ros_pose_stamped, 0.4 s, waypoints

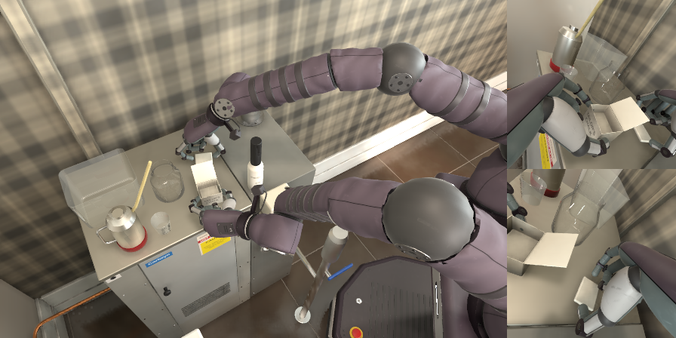R 811 -137 13, 0 0 -100, 91 41 0, 33, tips 15 7 126, 15 76 127, 6 35 80, -9 32 70, -22 32 63. L 745 -10 31, 50 -72 -47, -82 -57 0, 34, tips 15 -6 140, 15 -74 141, 7 -36 71, -9 -33 63, -22 -33 56. Camera 518 435 800, 15 -58 -80, -97 -26 1
right_pose: {position: {x: 0.8109, y: -0.1373, z: 0.0130}, orientation: {x: -0.545, y: -0.839, z: 0.001, w: 0.001}}
right_gripper: {position: 0.0330}
right_thumb: {thumb_x: 0.0154, thumb_y: 0.0074, thumb_z: 0.1261}
right_index: {index_x: 0.0152, index_y: 0.0761, index_z: 0.1269}
right_middle: {middle_x: 0.0063, middle_y: 0.0348, middle_z: 0.0798}
right_ring: {ring_x: -0.0085, ring_y: 0.0321, ring_z: 0.0700}
right_little: {little_x: -0.0220, little_y: 0.0317, little_z: 0.0629}
left_pose: {position: {x: 0.7447, y: -0.0099, z: 0.0310}, orientation: {x: 0.759, y: -0.401, z: 0.455, w: 0.237}}
left_gripper: {position: 0.0342}
left_thumb: {thumb_x: 0.0152, thumb_y: -0.0056, thumb_z: 0.1399}
left_index: {index_x: 0.0149, index_y: -0.0735, index_z: 0.1407}
left_middle: {middle_x: 0.0066, middle_y: -0.0360, middle_z: 0.0713}
left_ring: {ring_x: -0.0089, ring_y: -0.0335, ring_z: 0.0626}
left_little: {little_x: -0.0223, little_y: -0.0335, little_z: 0.0560}

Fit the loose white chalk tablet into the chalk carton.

right_pose: {position: {x: 0.8113, y: -0.1375, z: -0.0012}, orientation: {x: -0.542, y: -0.840, z: 0.001, w: 0.000}}
right_gripper: {position: 0.0331}
right_thumb: {thumb_x: 0.0153, thumb_y: 0.0073, thumb_z: 0.1261}
right_index: {index_x: 0.0152, index_y: 0.0759, index_z: 0.1269}
right_middle: {middle_x: 0.0063, middle_y: 0.0348, middle_z: 0.0799}
right_ring: {ring_x: -0.0086, ring_y: 0.0323, ring_z: 0.0701}
right_little: {little_x: -0.0219, little_y: 0.0317, little_z: 0.0630}
left_gripper: {position: 0.0195}
left_thumb: {thumb_x: 0.0153, thumb_y: -0.0095, thumb_z: 0.1398}
left_index: {index_x: 0.0153, index_y: -0.0686, index_z: 0.1400}
left_middle: {middle_x: 0.0067, middle_y: -0.0361, middle_z: 0.0713}
left_ring: {ring_x: -0.0088, ring_y: -0.0335, ring_z: 0.0625}
left_little: {little_x: -0.0223, little_y: -0.0331, little_z: 0.0564}
